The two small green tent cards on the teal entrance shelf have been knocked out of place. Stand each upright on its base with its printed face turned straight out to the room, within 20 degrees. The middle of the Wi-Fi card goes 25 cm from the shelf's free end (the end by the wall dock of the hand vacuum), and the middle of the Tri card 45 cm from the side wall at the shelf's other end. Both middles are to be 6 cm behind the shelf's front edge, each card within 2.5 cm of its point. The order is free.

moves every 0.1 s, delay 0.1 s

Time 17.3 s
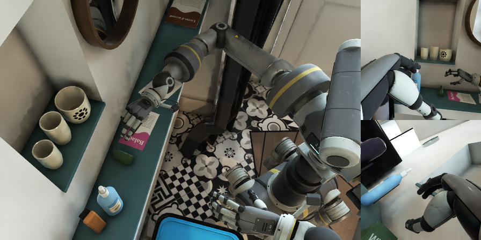C560 R460709358446556437484420442051t512508604i520571605m505571605r492534555l482533551e534709460 L529674303461558572591538519081t513510603i518411604m503411605r489410602l476412586e598724243

R496500494501500497500e494492495
R495499494501500497500
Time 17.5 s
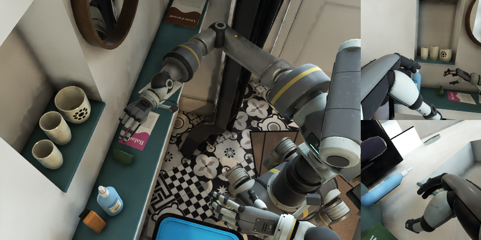C560 R459709357448558438482421441051t512508604i520571605m505571605r492534555l482533551e533708459 L529675303461557572591538519081t513510603i518411604m503411605r489410602l476412586e598724243

R496500493502500497500
R496503491505499495500
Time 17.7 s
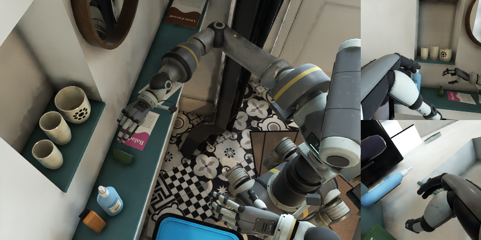C560 R458709356449559438481422441051t512508604i520571605m505571605r492534555l482533551e531707458 L529674303461557572591538519081t513510603i518411604m503411605r489410602l476412586e598724243

R496507487511499493500
R496511485516499491500
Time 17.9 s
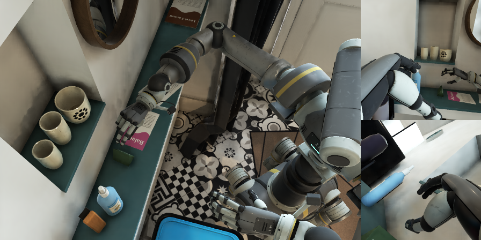C560 R457709354451563440479424438051t512508604i520571605m505571605r492534555l482533551e530706457 L529675303461557572591538519081t513510603i518411604m503411605r489410602l476412586e598724243

R497511486517499491500
R499510488518500492500
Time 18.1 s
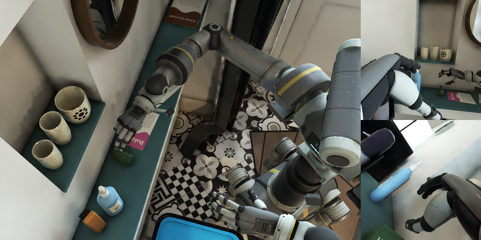C560 R457712351456573447475433430051t512508604i520571605m505571605r492534555l482533551e526705453 L529675303461558572591538519081t513510603i518411604m503411605r489410602l476412586e598724243

R500509490519501494500e486490483
R501507492519502495500
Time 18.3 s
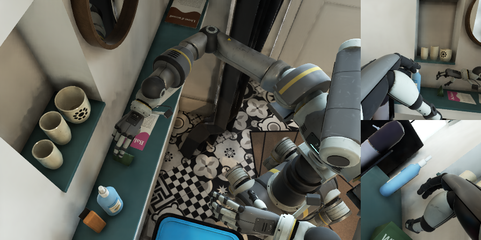C560 R456715349461581457471445422051t512508604i520571605m505571605r492534555l482533551e523704449 L529675303461558572591538519081t513510603i518411604m503411605r489410602l476412586e598724243

R502505494519502495500
R502503496519502496500
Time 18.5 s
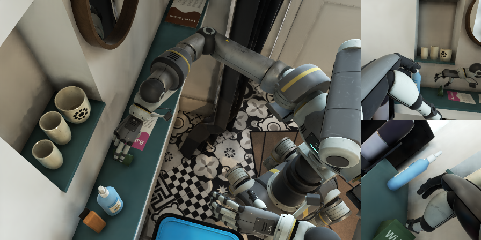C560 R457717347464588470468458415051t512508604i520571605m505571605r492534555l482533551e520701445 L529675303461558572591538519081t513510603i518411604m503411605r489410602l476412586e598724243

R503501498519503497500
R503499499518504497500
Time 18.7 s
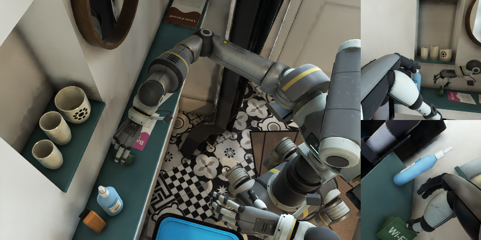C560 R457718347466593483466471411051t512508604i520571605m505571605r492534555l482533551e517699441 L529674303461558572591538519081t513510603i518411604m503411605r489410602l476412586e598724243

R503497500517504498500
R503496501515503499500
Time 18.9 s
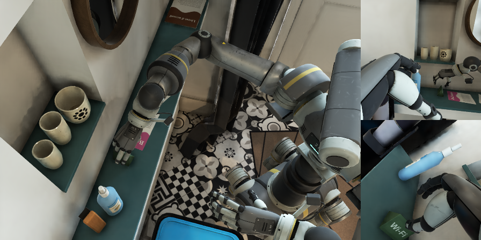C560 R458718347468595497463484409051t512508604i520571605m505571605r492534555l482533551e515697437 L529674303461557572591538519081t513510603i518411604m503411605r489410602l476412586e598724243

R502496501511503499500
R502497501506502500500
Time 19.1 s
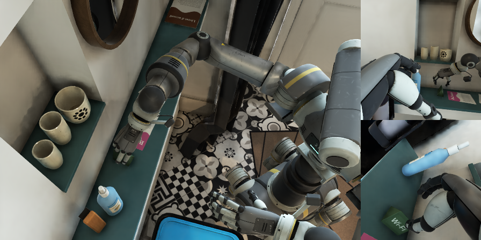C560 R458717348469595508460495408051t512508604i520571605m505571605r492534555l482533551e514695434 L529675303461557572591538519081t513510603i518411604m503411605r489410602l476412586e598724243

hold
R500500501501500500500
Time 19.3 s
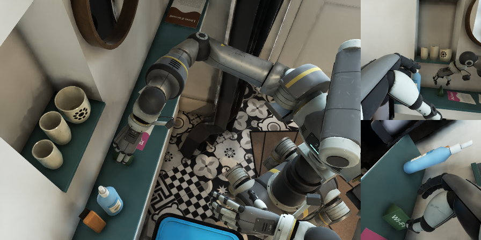C560 R459716348469594514459500409051t512508604i520571605m505571605r492534555l482533551e513694432 L529675303461557572591538519081t513510603i518411604m503411605r489410602l476412586e598724243

hold
hold
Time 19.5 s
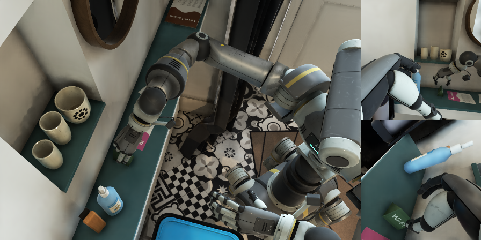C560 R459716348469594514459500409051t512508604i520571605m505571605r492534555l482533551e513693432 L529674303461557572591538519081t513510603i518411604m503411605r489410602l476412586e598724243

R498506501t500503500i500497500m500497500
R495513503t500505500i500498500m500498500l500500499
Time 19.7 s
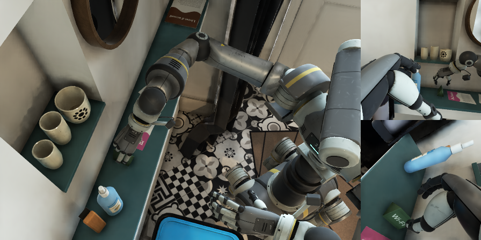C560 R459716348469594515459501409051t512508604i520571605m505571605r492534555l482533551e513693432 L529675303461557572591538519081t513510603i518411604m503411605r489410602l476412586e598724243

R492522504499499500500t500501500i500499500m500499500
R491527504t500501500i500499500m500499500
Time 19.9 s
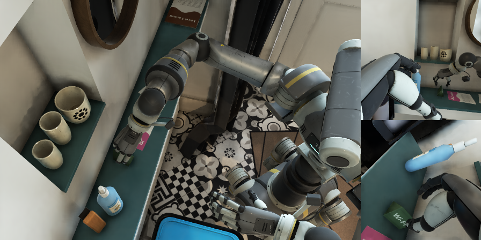C560 R458719349469594515459501409047t512510604i520569605m505569605r492534555l482533550e513694432 L529674303461557572591538519081t513510603i518411604m503411605r489410602l476412586e598724243

R491527504t500506500i500496500m500496500
R492523504t500501500i500499500m500499500e501504502
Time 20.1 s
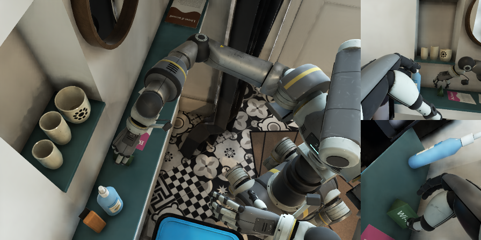C560 R456724350469594514459500409046t512510604i520569605m505569605r492534555l482533550e513697433 L529675303461558572591538519081t513510603i518411604m503411605r489410602l476412586e598724243

R494517503
R496511502i500501500m500501500
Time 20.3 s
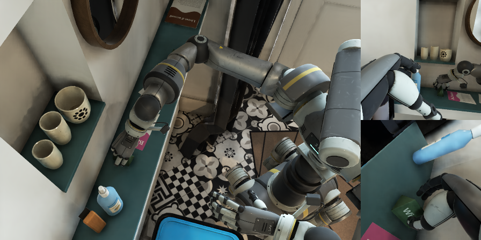C560 R454730350469594514460500409041t513514604i520567605m505567605r492534555l482533550e513698434 L529674303461557572591538519081t513510603i518411604m503411605r489410602l476412586e598724243

R498507501t500498500
hold
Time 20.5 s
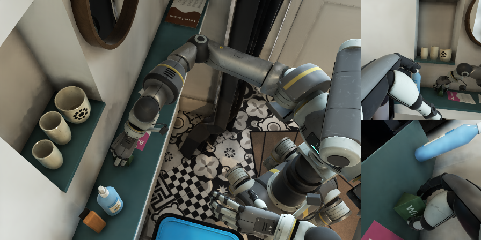C560 R453732351469594513460500409043t512512604i520568605m505568605r492534555l482533550e513699434 L529674303461557572591538519081t513510603i518411604m503411605r489410602l476412586e598724243

hold
R501500500
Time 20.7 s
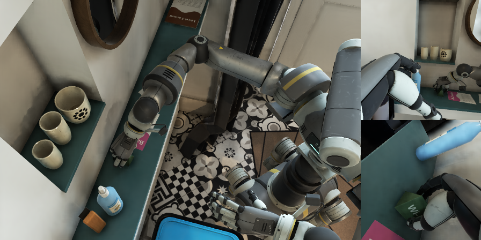C560 R453733351469594514459500409044t512511604i520568605m505568605r492534555l482533550e513699434 L529675303461557572591538519081t513510603i518411604m503411605r489410602l476412586e598724243

Rt500502500i500498500m500498500
Rt500505500i500495500m500495500
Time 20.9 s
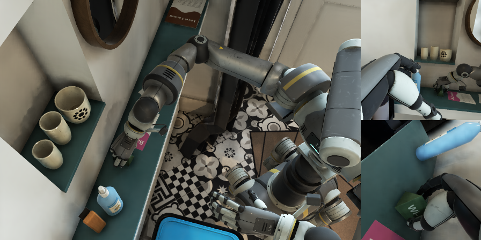C560 R453733351469594514459500409044t512511604i520568605m505568605r492534555l482533550e513699434 L529674303461557572591538519081t513510603i518411604m503411605r489410602l476412586e598724243

Rt500509500i500492500m500492500
Rt500511500i500490500m500490500
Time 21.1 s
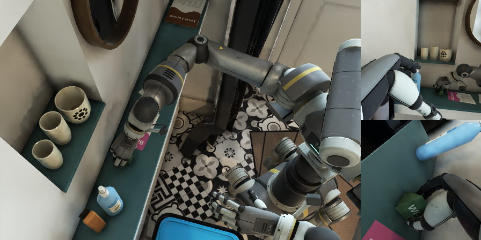C560 R453733351469594514459500409041t512513604i520566605m505566605r492534555l482533550e513699434 L529675303461557572591538519081t513510603i518411604m503411605r489410602l476412586e598724243

Rt500511500i500489500m500489500
Rt500510500i500490500m500489500
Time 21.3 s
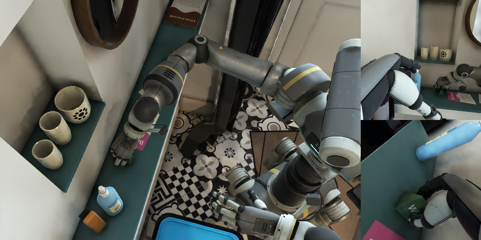C560 R453733351469594514459500409029t512519605i520560605m505560605r492534555l482533550e513699434 L529674303461557572591538519081t513510603i518411604m503411605r489410602l476412586e598724243

Rt501503499i500498499m500498499
Rt501509497i499496498m500499498r499500498l501500498
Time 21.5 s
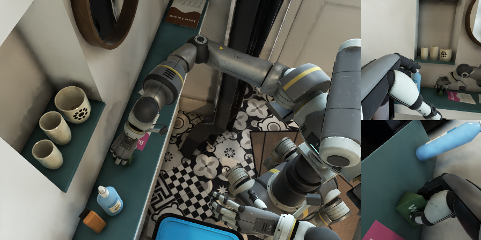C560 R453733351469594513459500409020t512522605i520556606m505554606r492534555l482533550e513699434 L529674303461557572591538519081t513510603i518411604m503411605r489410602l476412586e598724243

Rt502515495i499494497m500497497
Rt502513496r500500498
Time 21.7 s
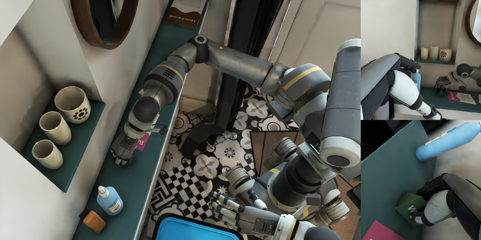C560 R453733351469594514459500409020t512522605i520556605m505555605r492534555l482533549e513699434 L529675303461557572591538519081t513510603i518411604m503411605r489410602l476412586e598724243

R500499500t502514496i499491498m500493498r500500498l501500498
R500495500t502513496r500500498
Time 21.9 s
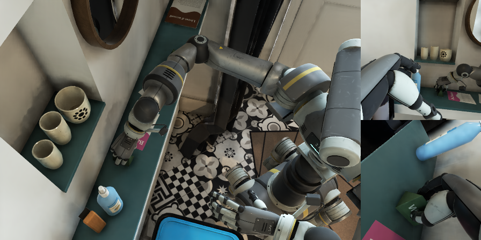C560 R453733351469594514459500409019t512524604i520556605m506555605r491534553l482533548e513699434 L529675303461557572591538519081t513510603i518411604m503411605r489410602l476412586e598724243

R501490499m499493498r500500498l500500498
R502486496r500500498l500500498
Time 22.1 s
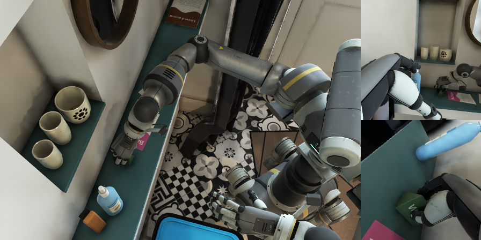C560 R453732351469594514459500409019t512524604i520556605m506554605r492534552l483533547e513699434 L529675303461557572591538519081t513510603i518411604m503411605r489410602l476412586e598724243

R502485494
R502487494r500500498l500500498
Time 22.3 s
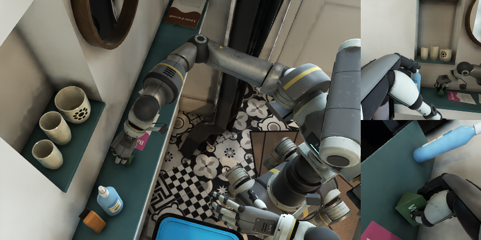C560 R454729350469594514459500409019t512524604i520555605m505554605r492534551l482533546e513698433 L529674303461558572591538519081t513510603i518411604m503411605r489410602l476412586e598724243

R502492495
R501496497
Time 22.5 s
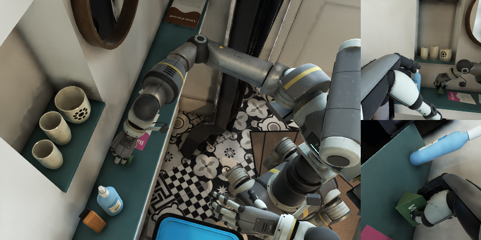C560 R454726349469594514459500409019t512524604i520555605m505554605r492534550l482533545e513697432 L529674303461557572591538519081t513510603i518411604m503411605r489410602l476412586e598724243

Rm500495498r500501498l500501499
hold
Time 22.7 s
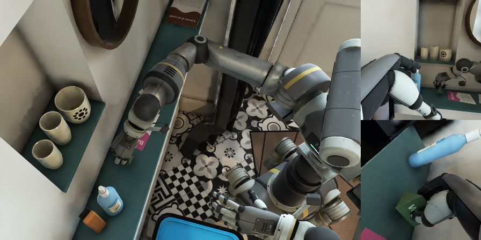C560 R454725348469594514459500409019t512524604i520555605m505554605r492534549l482533544e512697432 L529674303461557572591538519081t513510603i518411604m503411605r489410602l476412586e598724243

hold
R501499499500503500500
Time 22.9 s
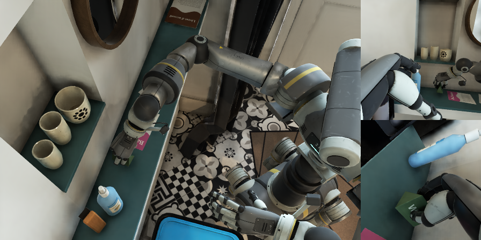C560 R454725348469594514459500409019t512524604i520555605m505554605r492535548l482534543e512697432 L529675303461557572591538519081t513510603i518411604m503411605r489410602l476412586e598724243

R501499497500507500500
R502499495501512500500
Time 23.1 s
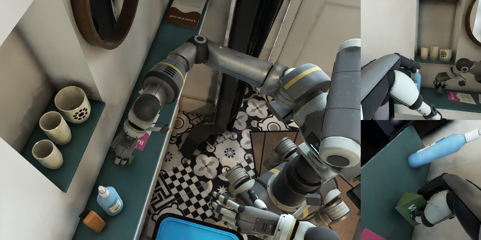C560 R454725348469594514458500409019t512524604i520555605m505554605r492535548l482534543e512696431 L529675303461558572591538519081t513510603i518411604m503411605r489410602l476412586e598724243

R503498493501515500500
R503497492500517500500
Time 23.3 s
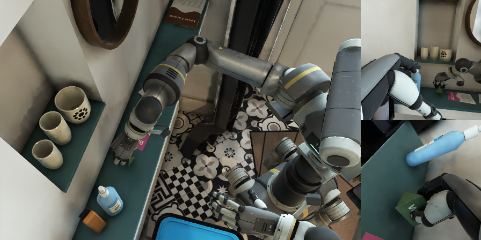C560 R455725347471594517450500413019t512524604i520555605m505554605r492535548l482534543e512696430 L529674303461558572591538519081t513510603i518411604m503411605r489410602l476412586e598724243

R502498493500518500500
R502499494500518500500r499501499l500501500
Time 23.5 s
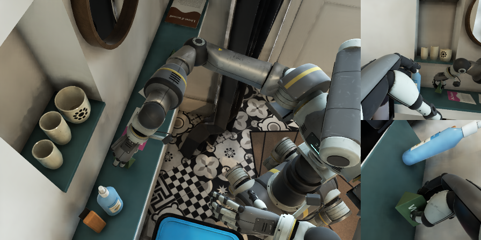C560 R455724346473594521440500420019t512524604i520555605m505554605r492535548l482534543e511695427 L529675303461557572591538519081t513510603i518411604m503411605r489410602l476412586e598724243

R502499494500518500500e495493484
R502499494500518500500e495492483
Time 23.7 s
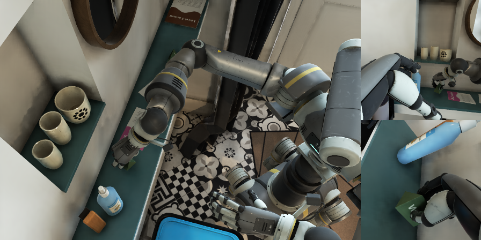C560 R456724345476594524430500429019t512524604i520555605m505554605r492535547l482534543e510694424 L529674303461558572591538519081t513510603i518411604m503411605r489410602l476412586e598724243

R502499494500518500500e495494481
R502500494501518500500e496495481
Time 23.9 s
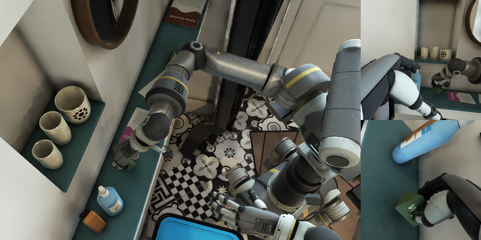C560 R457724343480594527421500439019t512524604i520555605m505554605r491536547l482535543e509693421 L529675303461558572591538519081t513510603i518411604m503411605r489410602l476412586e598724243

R502500495501518500500
R501500494500518500500
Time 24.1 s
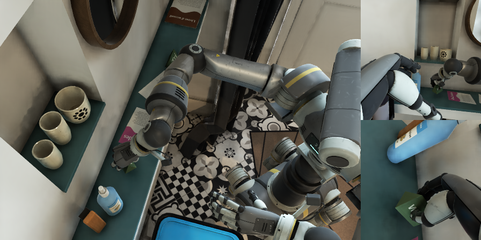C560 R457724342484594530413501450019t512524604i520556605m505554605r491536547l482535543e508692416 L529674303461558572591538519081t513510603i518411604m503411605r489410602l476412586e598724243

R501501494500519500500
R501502495500519500500
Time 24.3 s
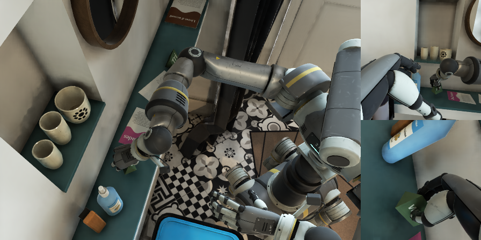C560 R458724341488594532407501463019t512524604i520556605m505554605r491536547l482535543e507691412 L529674303461557572591538519081t513510603i518411604m503411605r489410602l476412586e598724243

R502502495500518500500
R502502496501516500500
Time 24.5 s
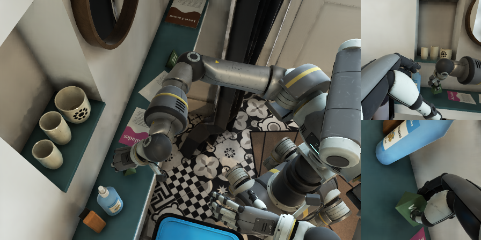C560 R458724340493594533403501477019t512524604i520556605m505554605r491536547l482535543e506691408 L529675303461558572591538519081t513510603i518411604m503411605r489410602l476412586e598724243

R501502496501515500500
R501503496500514500500
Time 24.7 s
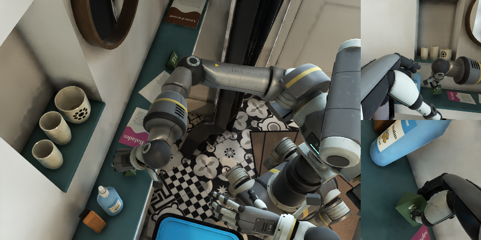C560 R459725339497594534401501489019t512524604i520556605m505554605r491536547l482535543e506691403 L529674303461558572591538519081t513510603i518411604m503411605r489410602l476412586e598724243

R501503497500513500500
R501504497500511500500
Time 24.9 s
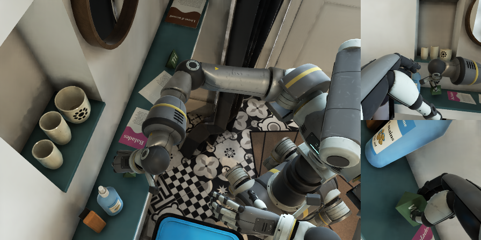C560 R459725338500594534400501500019t512524604i520556605m505554605r491536547l482535543e506691400 L529675303461558572591538519081t513510603i518411604m503411605r489410602l476412586e598724243

R501504497500511500500e500498487
R501504497500510500500
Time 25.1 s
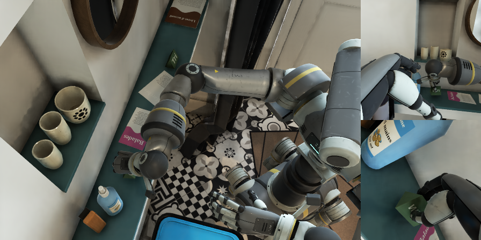C560 R459726338503594534400501508019t512524604i520556605m505554605r491536547l482535543e506691397 L529674303461558572591538519081t513510603i518411604m503411605r489410602l476412586e598724243

R500504498500509500500
R500508498500508500500
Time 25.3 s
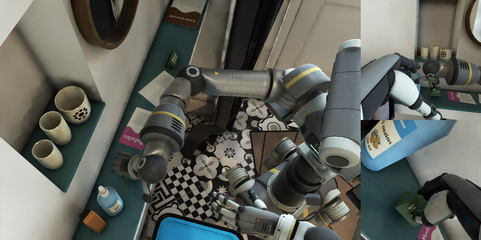C560 R459727337506594534401501516019t512524604i520556605m505554605r491536547l482535543e506691394 L529675303461558572591538519081t513510603i518411604m503411605r489410602l476412586e598724243

R501511498500506500500e500501492
R501512498e500498495
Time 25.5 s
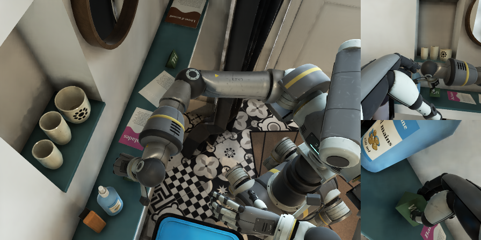C560 R459728337508594533403501522019t512524604i520556605m505554605r491536547l482535543e506692392 L529674303461558572591538519081t513510603i518411604m503411605r489410602l476412586e598724243

R501510499500501500500e500498497
R500506500e500499499
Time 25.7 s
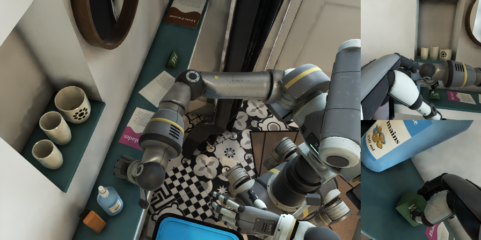C560 R460731336509594533403501525019t512524604i520556605m505554605r491536547l482535543e506691391 L529674303461557572591538519081t513510603i518411604m503411605r489410602l476412586e598724243

hold
hold
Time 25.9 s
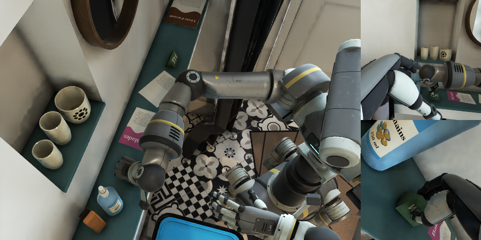C560 R460732336509594533403501525019t512524604i520556605m505554605r491536547l482535543e506691391 L529674303461557572591538519081t513510603i518411604m503411605r489410602l476412586e598724243

hold
Rt501507498i499495499m500497499
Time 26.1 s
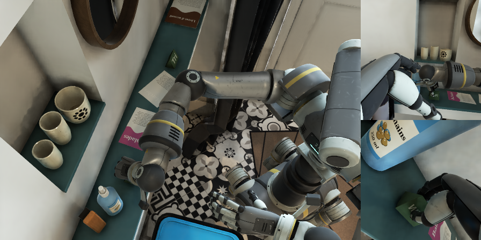C560 R460733336509594533403501525019t512524604i520556605m505554605r491536547l482535543e506691391 L529675303461557572591538519081t513510603i518411604m503411605r489410602l476412586e598724243

Rt500499500i500499500m500499500
Ri500501500m500501500
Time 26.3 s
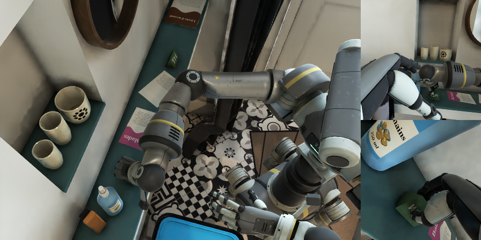C560 R460732336509594533403501525019t512524604i520556605m505554605r491536547l482535543e506691391 L529674303461557572591538519081t513510603i518411604m503411605r489410602l476412586e598724243

hold
Rt501500500i500501500m500502500
